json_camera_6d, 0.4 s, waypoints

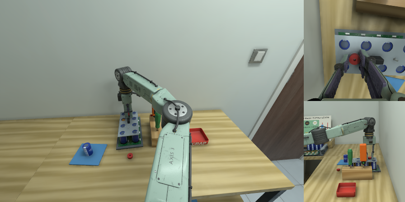R -140 75 748, 1 86 52, 20 51 -84, 26. Base. Camera 553, 0 -85 -52
{"arm": {"position": [-0.140, 0.075, 0.748], "rotation": [0.981, -0.106, 0.165, 0.196, 0.507, -0.839], "gripper": 0.026}, "base": [0.000, 0.000, 0.000]}

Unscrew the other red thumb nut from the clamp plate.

{"arm": {"position": [-0.141, 0.075, 0.748], "rotation": [0.465, -0.462, 0.755, 0.885, 0.239, -0.399], "gripper": 0.017}, "base": [0.000, 0.000, 0.000]}
